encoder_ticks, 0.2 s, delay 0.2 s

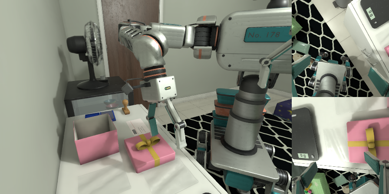R joints 104 62 -106 106 118 -76 101, 572 -325 105, 18 25 -95, -59 -75 -31, 122. L joints 117 6 -95 85 -101 109 -136, 494 -29 264, 0 0 -100, 0 -100 0, 144. Torso joints 258. Camera 928 -241 386, -86 -35 -38, -37 93 -2
3232,2752,838,3252,3388,1188,3200,122,3382,2114,964,3019,898,3284,497,144,258

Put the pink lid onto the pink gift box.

3283,2737,799,3239,3452,1046,3294,122,3373,2114,961,3017,897,3278,497,144,263
